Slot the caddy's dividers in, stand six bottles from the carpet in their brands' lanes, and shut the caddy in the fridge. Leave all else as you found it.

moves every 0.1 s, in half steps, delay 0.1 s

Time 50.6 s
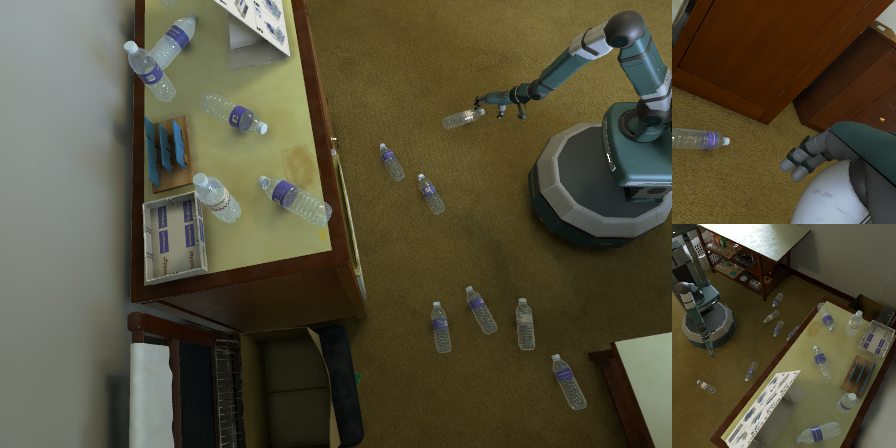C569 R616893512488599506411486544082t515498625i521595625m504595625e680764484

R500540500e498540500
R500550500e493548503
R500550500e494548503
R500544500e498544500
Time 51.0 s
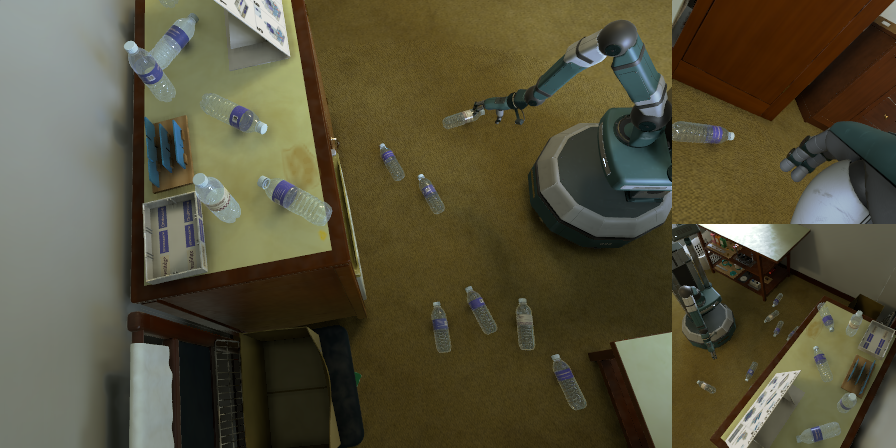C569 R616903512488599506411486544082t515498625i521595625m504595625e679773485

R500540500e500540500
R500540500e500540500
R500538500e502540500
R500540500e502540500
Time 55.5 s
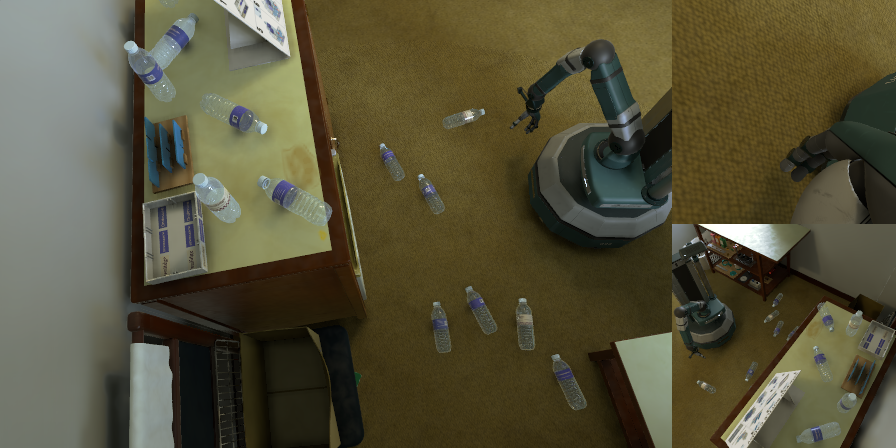C569 R671961533451584478587550498082t515498625i521595625m504595625e692820513

R525510505491538483500
R515506503496524489500
R504504501497512494500
hold
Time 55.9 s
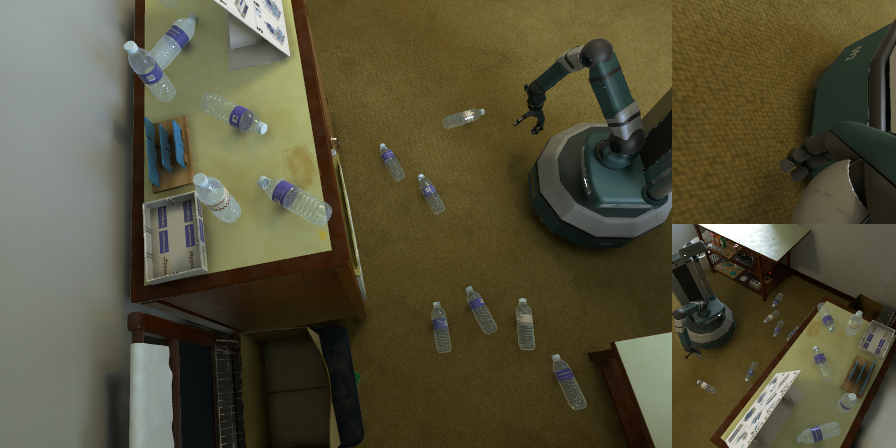C569 R675963534455588484588541478082t515498625i521595625m504595625e693823515

hold
hold
R500500500
B506500505
B516500515
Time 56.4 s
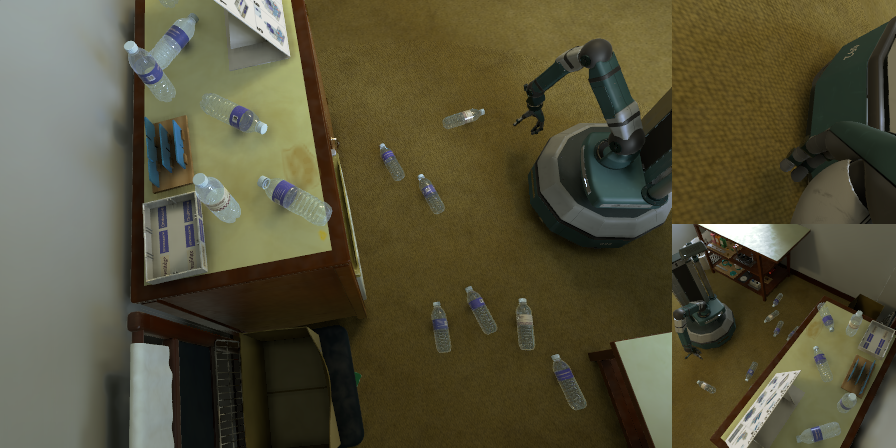C569 R675963534455588484588541478082t515498625i521595625m504595625e691823515

B527501525
B537501535
R498500498 B547502542
B555502550
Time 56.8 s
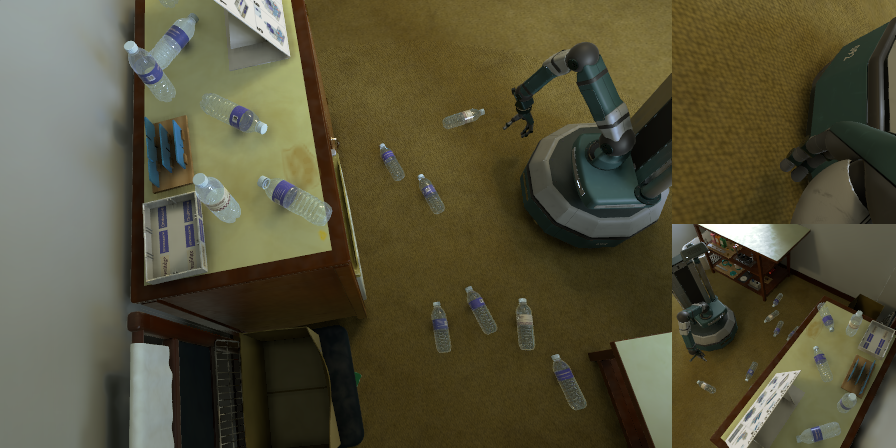C569 R656963528456588480590541486082t515498625i521595625m504595625e670823510

B560503554
B564503559
B566504560
B565504560
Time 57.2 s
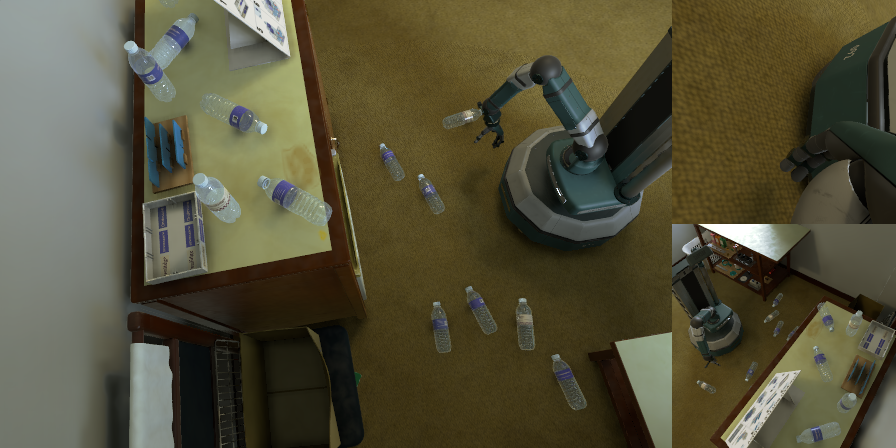C569 R618963512461588473591541501082t515498625i521595625m504595625e635823496

B562503556
B559503551
B553503548
B544502540
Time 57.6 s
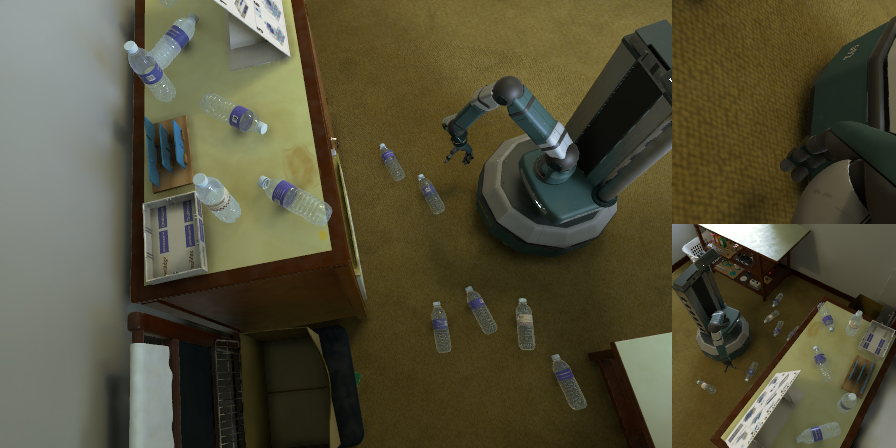C569 R584963490466588467590541517082t515498625i521595625m504595625e605823478

B534501530
B524501521
B513501512
R501500503
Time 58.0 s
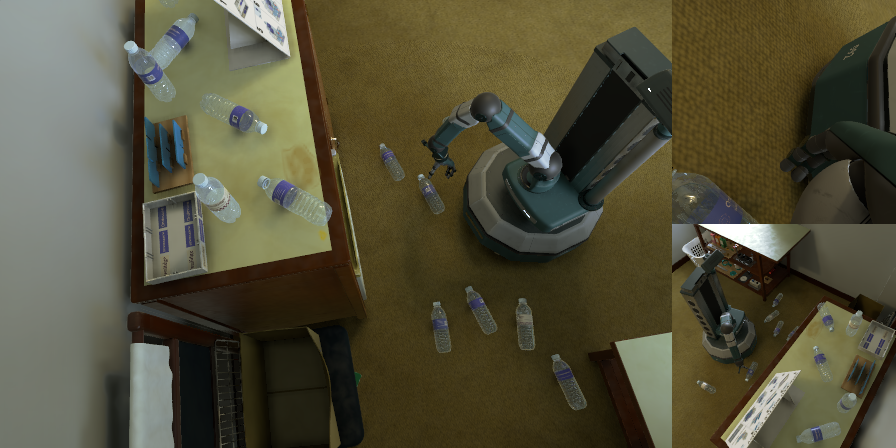C569 R569963476469588464588541524082t515498625i521595625m504595625e592823468

hold
hold
hold
R499508496t500504500i500497500m500496500 B500500500
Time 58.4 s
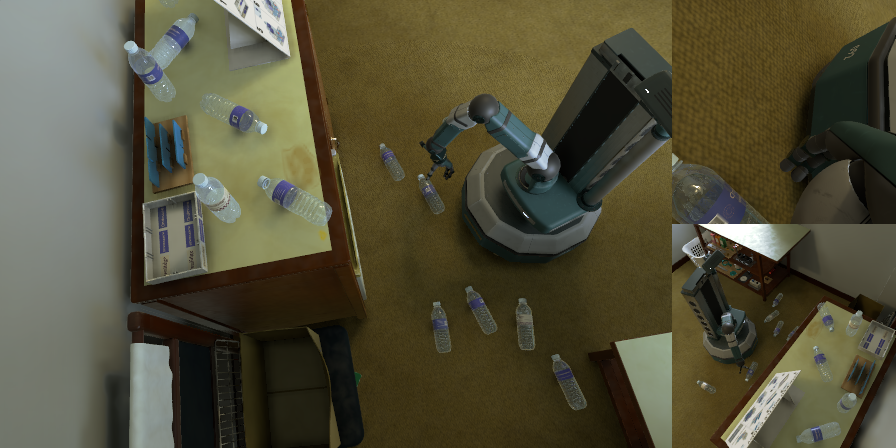C569 R569963476469588464588541524082t515498625i521595625m504595625e593823469

R497518490500498500500t500506501i500495501m500497500
R496524486500496500500t500503500i500497500m500497500
R496526486t500507500i500494500m500497500
R498524487502498501500t500499499i500500499m500499500
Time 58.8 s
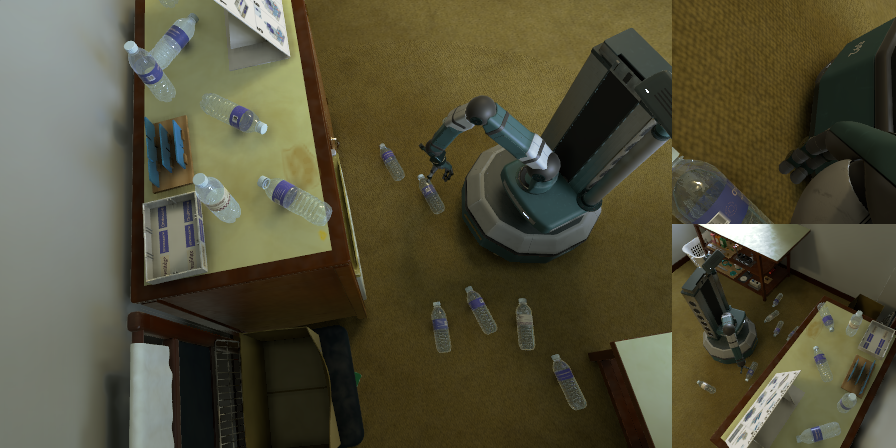C569 R568967474469588464587541526074t515503625i521591626m504592625e589826468

R498520489
R498510493500498500500i500503500m500501500
hold
hold
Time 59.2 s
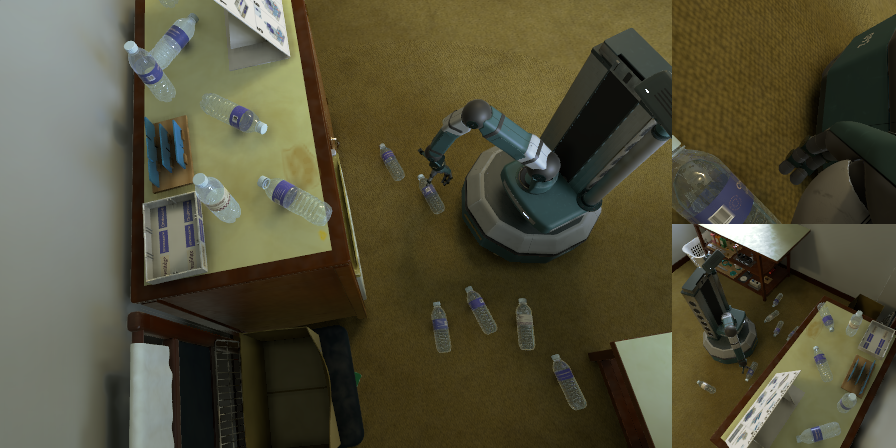C569 R568970472470588464587541527074t515502624i521592625m504591625e587828467

hold
R500508500
R496518499
R493530496
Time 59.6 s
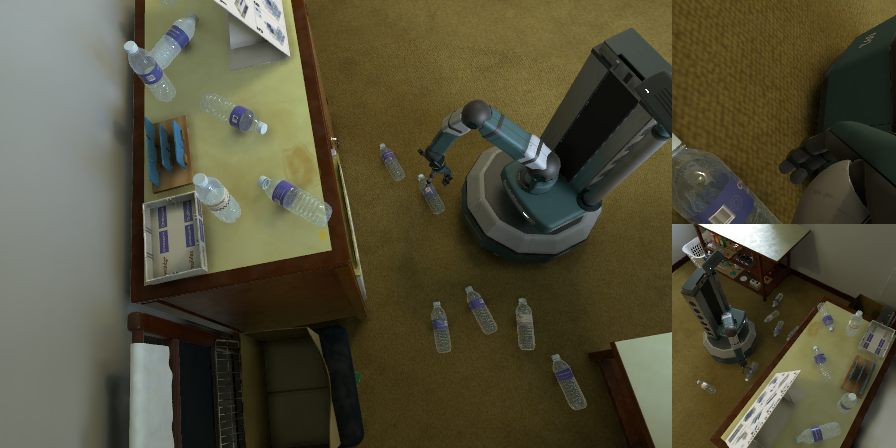C569 R567972472470588464587541527075t515502624i521592625m504592625e586830468

R492540493500498500500
R490550492500496500500
R488554492500496500500
R487552489500496500500
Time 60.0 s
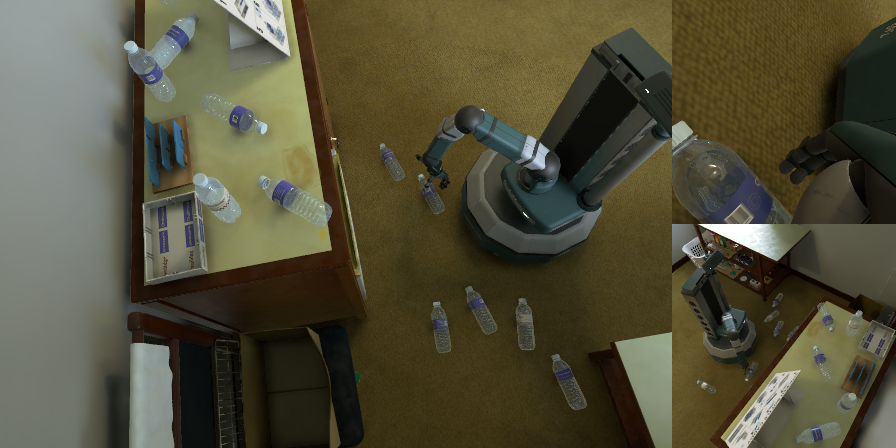C569 R565982470471588463587541529075t515502624i521592625m504592625e581839468

R487548487501496503500
R489538488501496503500
R492528491500496500500
R494520494
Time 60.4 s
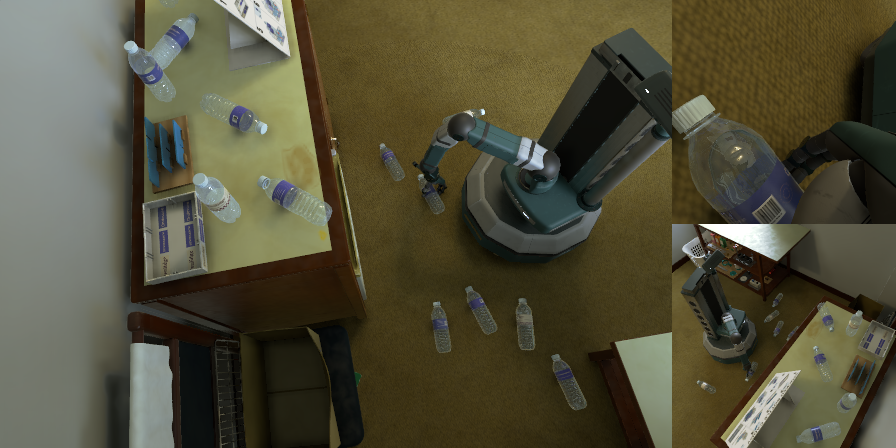C569 R563991468472588462585541532075t515502624i521592625m504592625e577847467

R496514494500498500500
hold
Ri498496501
R508512515i497494501
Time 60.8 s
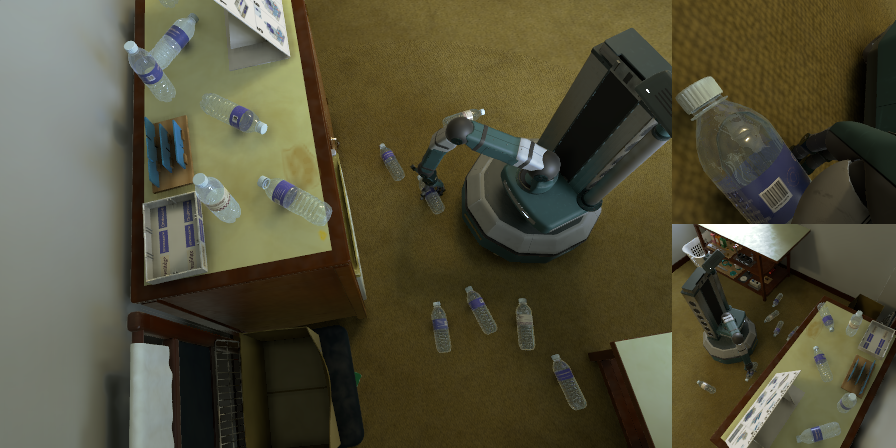C569 R561991465473589462585540533078t515502624i524597624m504592625e576848464

Ri496492501
Ri495490501
Ri495489502
Rt500506500i497487501m500495500
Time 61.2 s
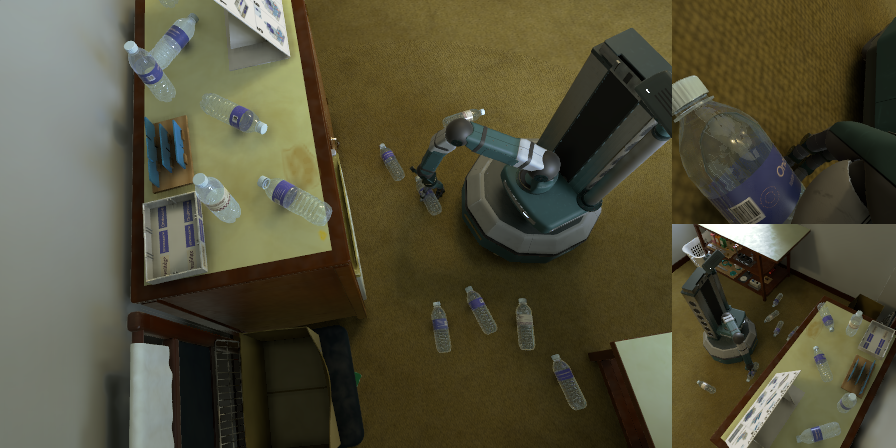C569 R561992464474589462586540534077t515502624i521595625m504592625e575848463

Rt500507500i499490501
Rt500502500i500493500m500495500
Ri501494500m500495500
Ri502494500m500495500
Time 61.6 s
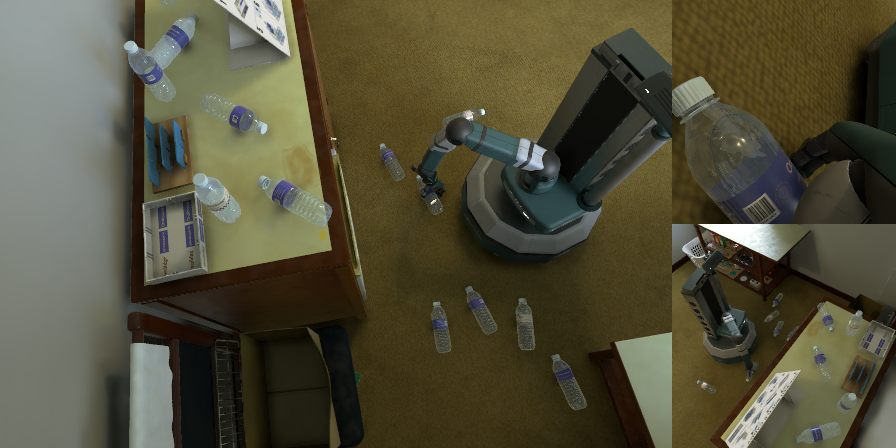C569 R562993466473589462585540533066t515505624i519585625m504587625e576849465

Rt500502500i502499500m499500500
Rt500511500i501495500m500499500
Rt501523499i500489499m500495499
Rt502533495i500481497m501490498
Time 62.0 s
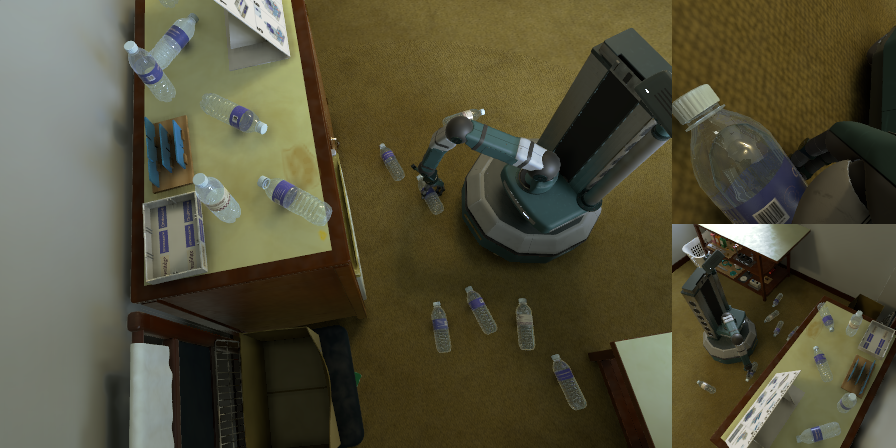C569 R562993467472588462585541533058t515509624i521581625m504584625e576849466

Rt503534494i500479497m500490498
Rt503535493i500477496m500489498
Rm500488498
hold
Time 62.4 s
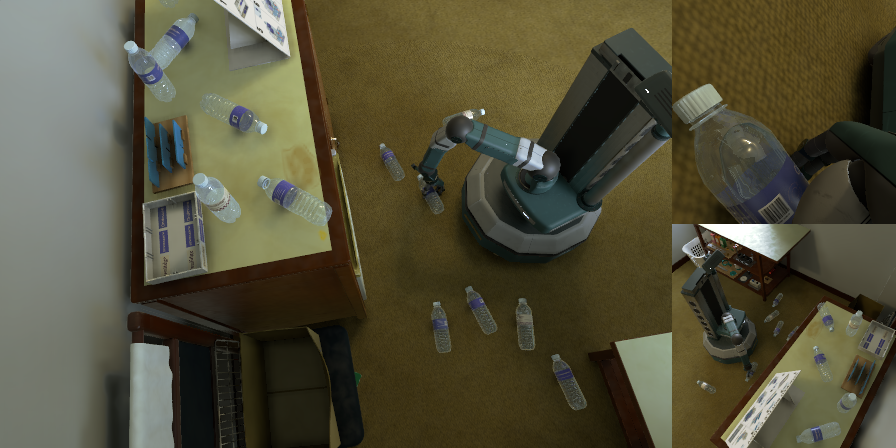C569 R562993467472588462585541533053t514511624i521579625m504581625e576849466

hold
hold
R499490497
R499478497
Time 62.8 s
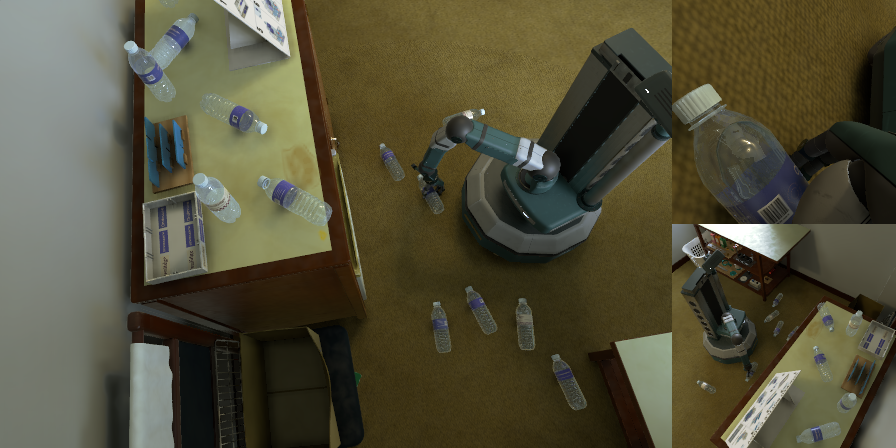C569 R562992467472588462585541533053t515512624i521579625m504581625e576848466

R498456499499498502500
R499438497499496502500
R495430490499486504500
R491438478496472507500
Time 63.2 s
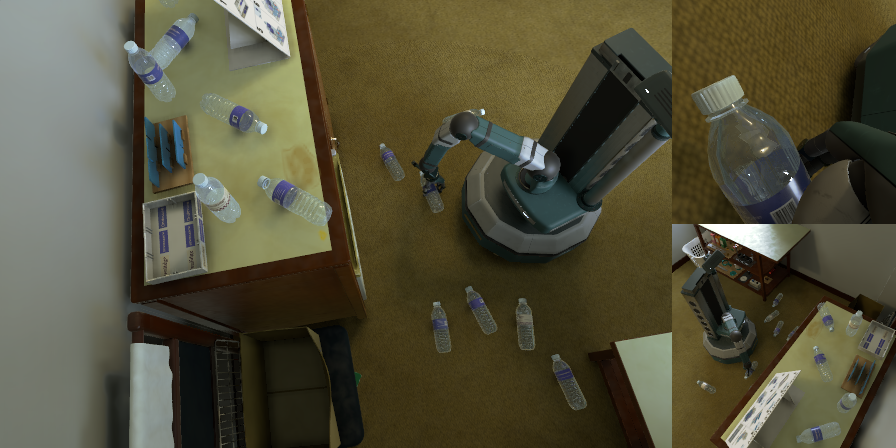C569 R562981466472587460582543537052t515513624i522579625m504582625e580838464

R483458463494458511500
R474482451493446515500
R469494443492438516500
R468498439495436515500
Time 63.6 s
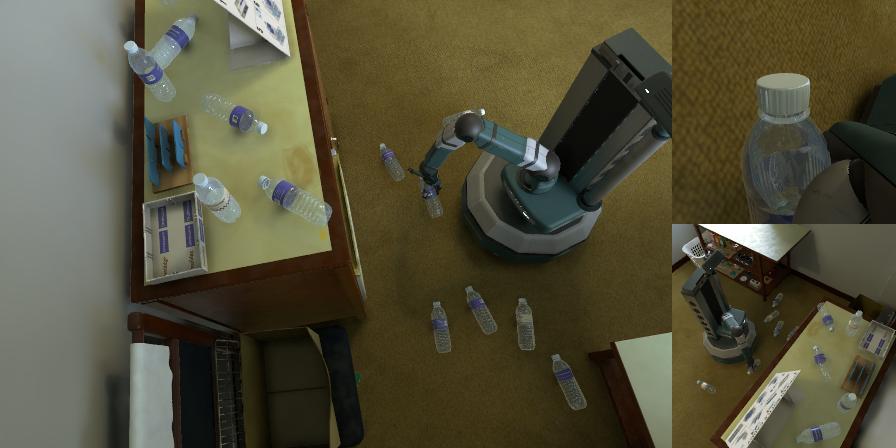C569 R557976454482583447558552562051t515514624i522578625m504582625e580833455

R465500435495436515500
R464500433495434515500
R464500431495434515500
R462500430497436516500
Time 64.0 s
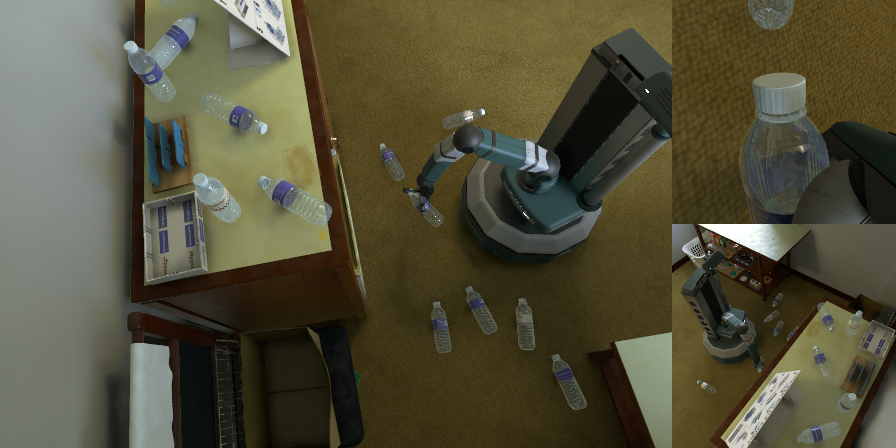C569 R550976438501580440516560579051t515514624i522578625m504582625e578833444

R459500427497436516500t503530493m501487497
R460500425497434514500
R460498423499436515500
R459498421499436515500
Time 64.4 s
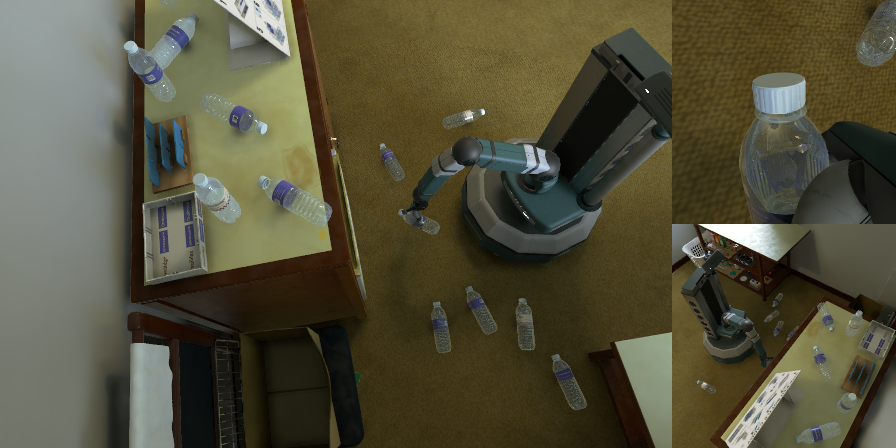C569 R542976422522580444470560574051t515514624i522578625m504582625e577836433

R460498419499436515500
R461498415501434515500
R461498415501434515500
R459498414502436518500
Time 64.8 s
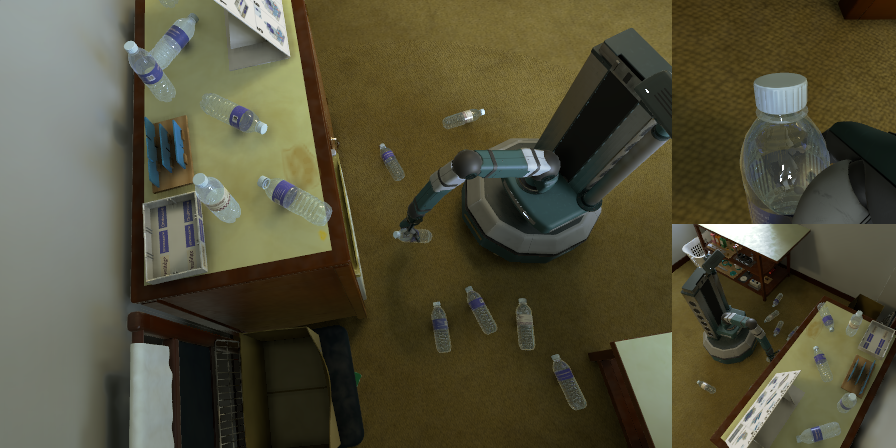C569 R534977404538584460432554549051t515514624i522578625m504582626e577839422

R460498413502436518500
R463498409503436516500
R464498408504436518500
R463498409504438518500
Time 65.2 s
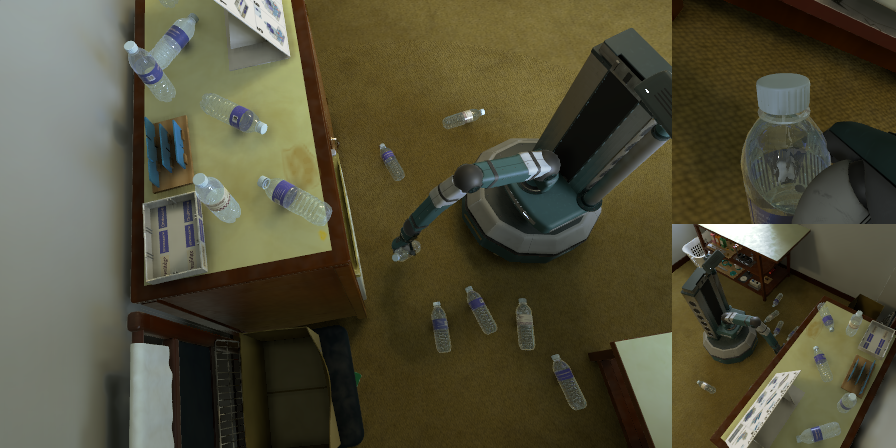C569 R526977385541590482410543511051t515514624i522578625m504582626e577845412

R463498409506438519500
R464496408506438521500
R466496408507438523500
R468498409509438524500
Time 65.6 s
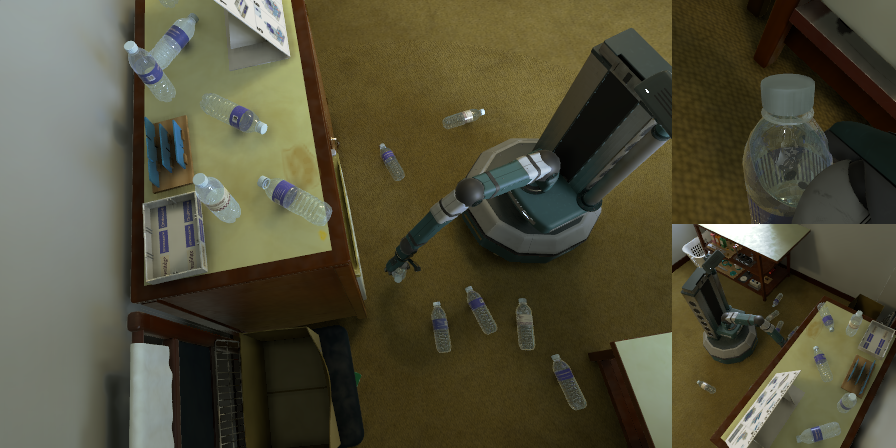C569 R518978367530595504410530469051t515514624i522578625m504582626e579852402

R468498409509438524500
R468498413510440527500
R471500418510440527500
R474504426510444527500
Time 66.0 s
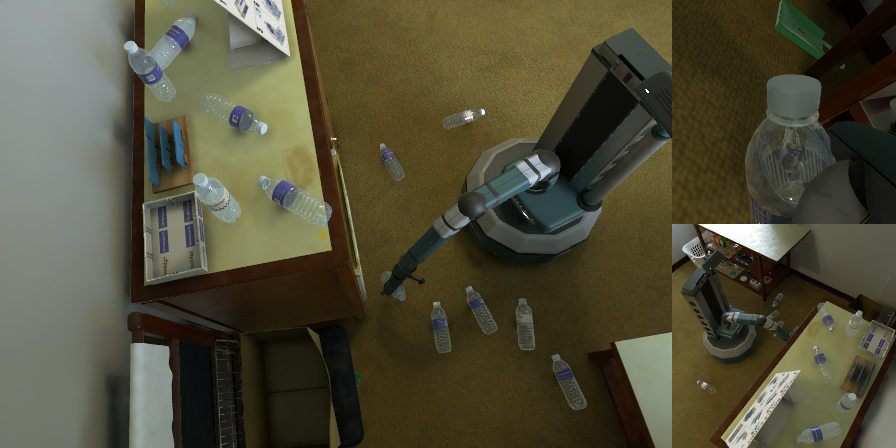C569 R511978348506598521429519432051t516514624i522578625m504582626e581861394

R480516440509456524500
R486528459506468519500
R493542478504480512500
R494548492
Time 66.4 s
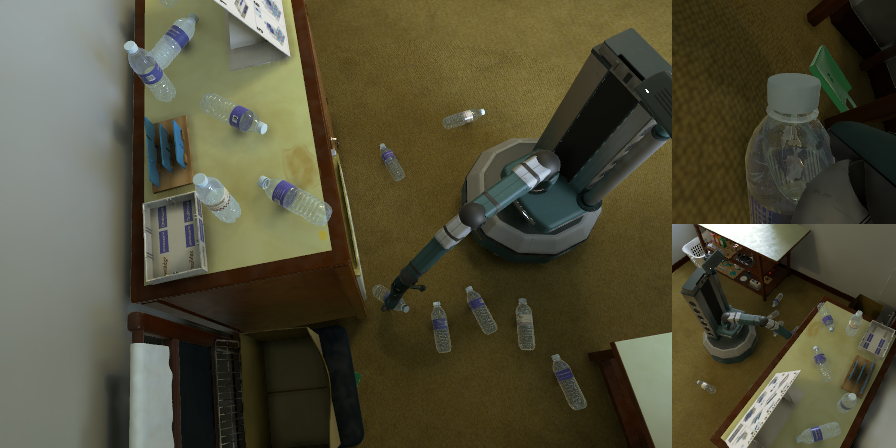C569 R507985339486596525446515417050t517514624i522577625m504582625e582872390

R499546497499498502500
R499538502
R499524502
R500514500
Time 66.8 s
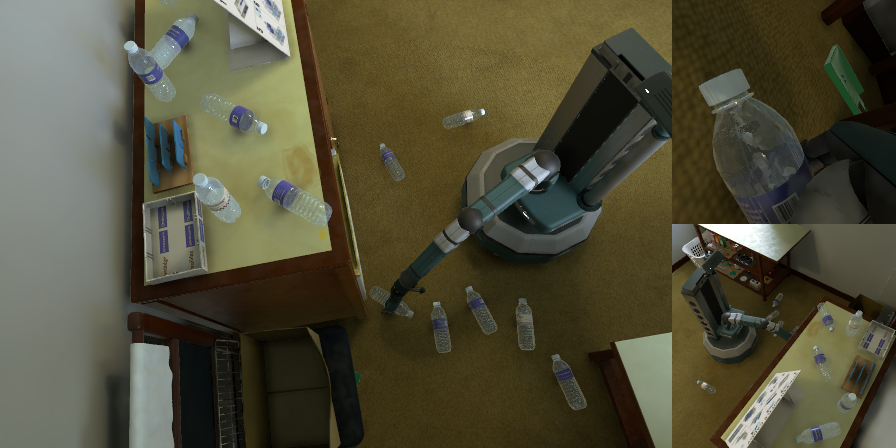C569 R507993339485596526447514416049t518514624i522577625m505580624e582881390

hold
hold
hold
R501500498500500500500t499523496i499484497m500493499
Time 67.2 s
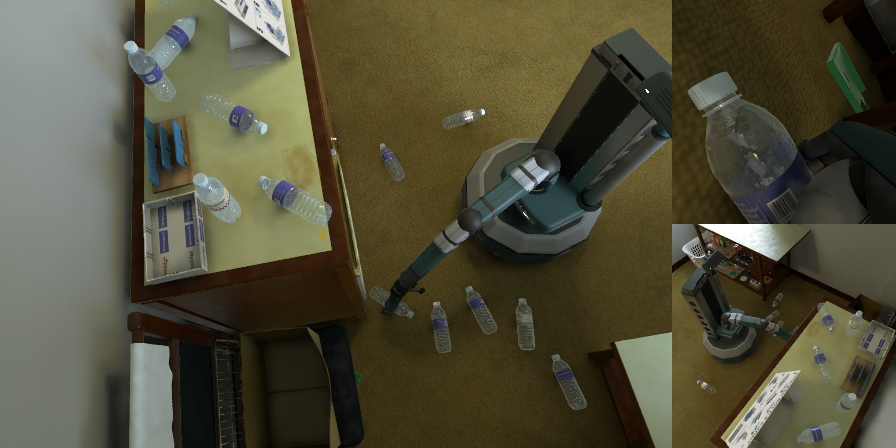C569 R507994339485596525447514416049t518514624i522577625m505580624e582882390

Rt499508499i499495499m500497500
Rt500499500i500501500m500501500
Rt500497500i500503500m500503500
Rt500496500i500504500m500505500
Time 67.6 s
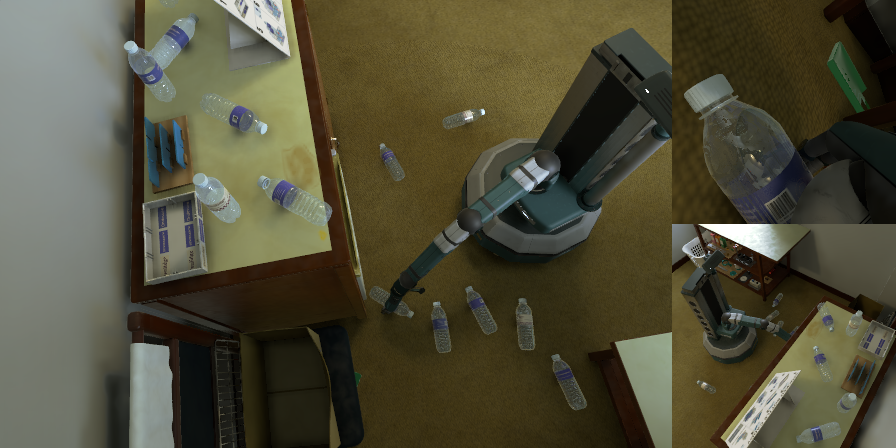C569 R507994339485596525447514416055t518511625i521580625m505582625e582882390

Rt498484499i500516500m500517500
Rt497481499i500520499m500518500
Rt497486499i500515499m500510500
Rt499497500i500504500
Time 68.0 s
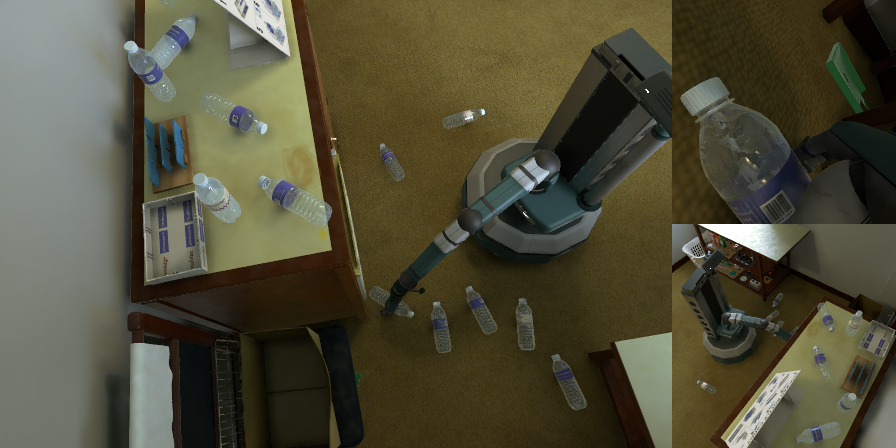C569 R507994339485596525447514416090t516494624i521599625m505599625e582882390

Ri500498500
hold
Rt500502500
hold
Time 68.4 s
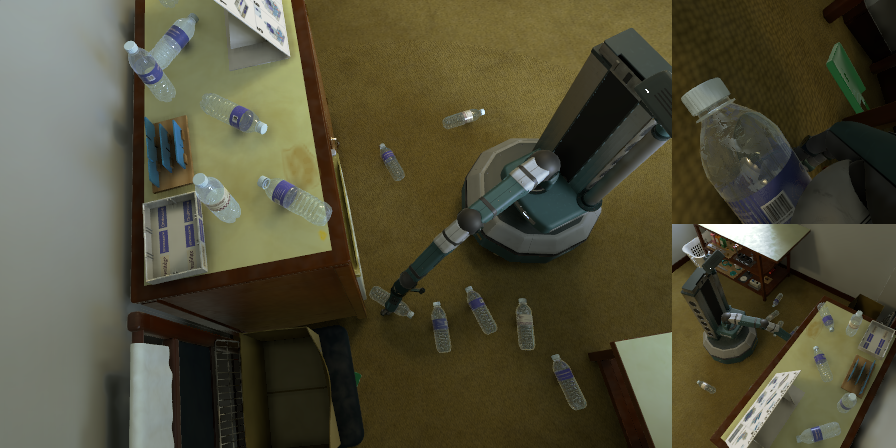C569 R507994339485596525447514416085t516497624i521597625m505598625e582882390

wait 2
R503490499t499505500i500495500m500495500
R504476495
R505454491500498500500i500497501m500499501
R505436491501498498500t500510501i500493501m500497500
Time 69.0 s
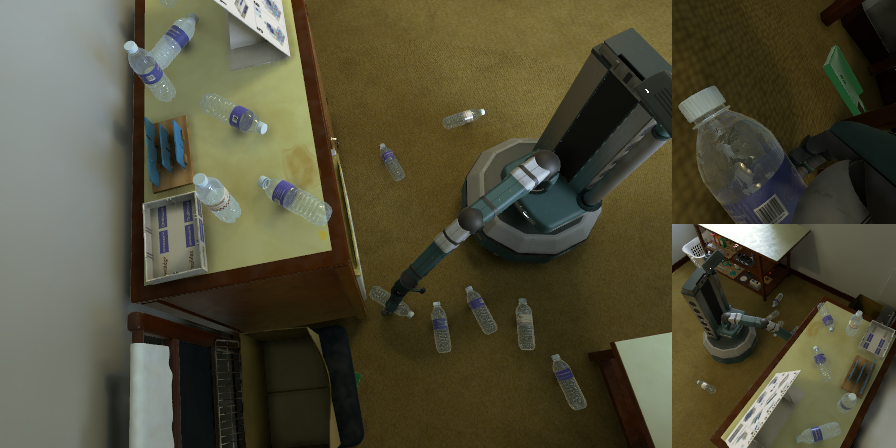C569 R507988338485596525448514416077t515501624i521593625m505594625e582876389

R505424497503502492500t500501500i500499500m500498500
R503424510504508487500t500499500
R497436533508518475500
R492454554512528466500
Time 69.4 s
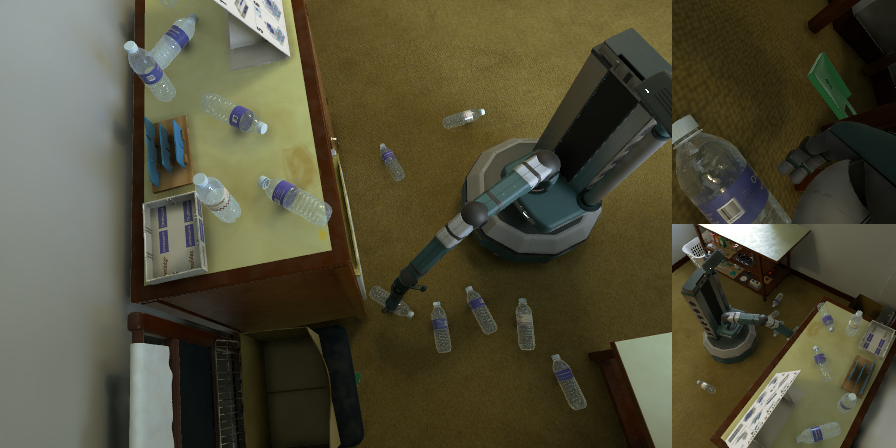C569 R508973340496596529444522420074t515503624i521591625m505592625e582864391

R489474576515536461500
R488486593516542459500
R488498610513548462500
R489504621511552468500
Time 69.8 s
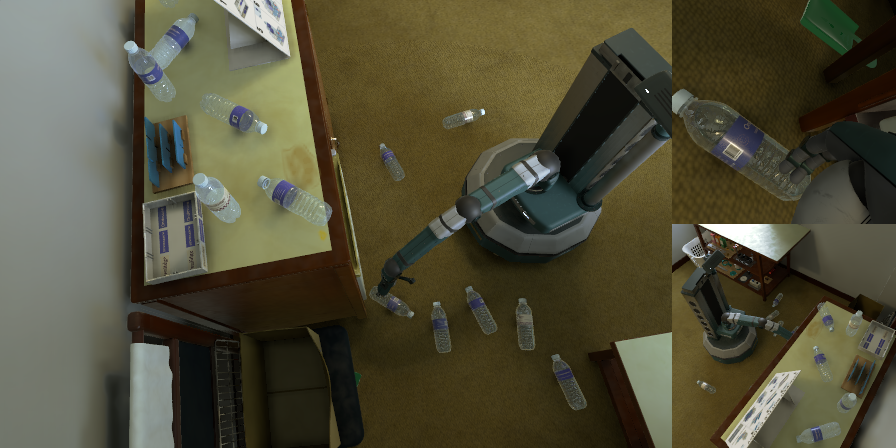C569 R507969360533588534433547443074t515502624i521592625m505592625e577869398

R490512623508554475500
R490516623504556482500
R487518625501560490500
R485518626499562496500
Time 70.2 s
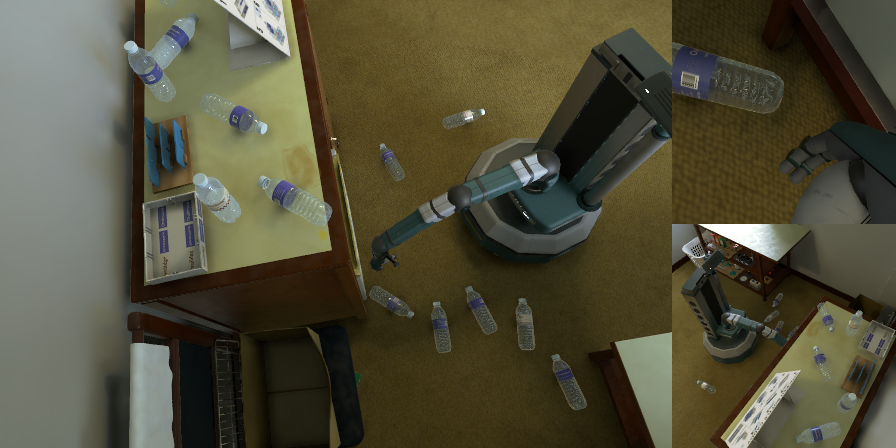C569 R506972386556581517422558476074t515502624i521592625m505592625e571869412

R481516625500562500500
R480514622499562502500
R476512621500564500500
R474506620498566499500
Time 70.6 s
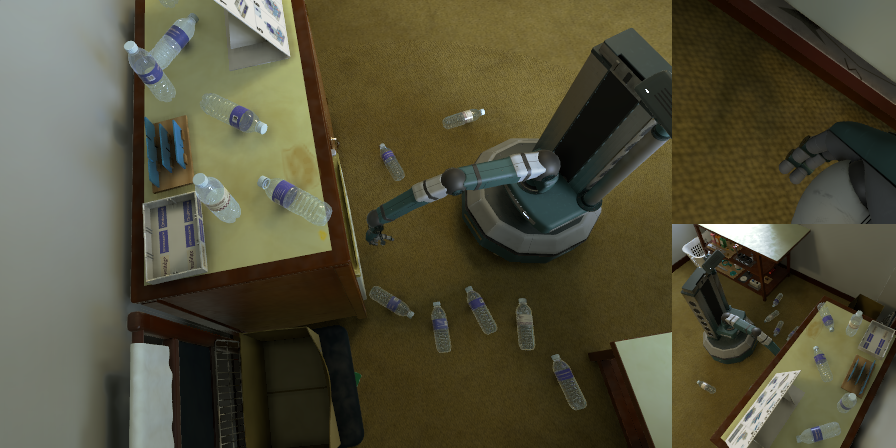C569 R501975411557581488420558515074t515502624i521592625m505592625e568866427

R477502617498566499500
R480498616499566497500
R488496612499566496500
R495492608499566496500
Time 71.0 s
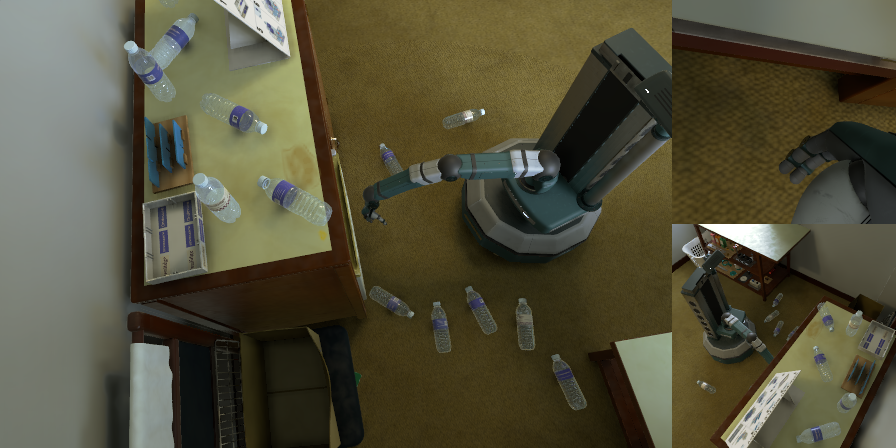C569 R496975436546580461439560551074t515502624i521592625m505592625e567868441

R505490605500566494500
R513488604500566494500
R520486602500564494500
R526482599501564492500
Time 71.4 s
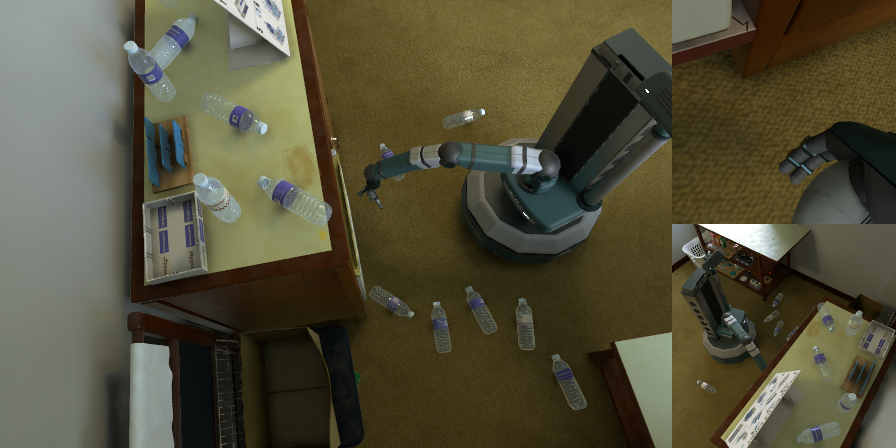C569 R498972458525578443474562574074t515502624i521592625m505592625e569864454

R532484598501566490500
R535484596501566490500
R539486596501566490500
R542486594502564488500
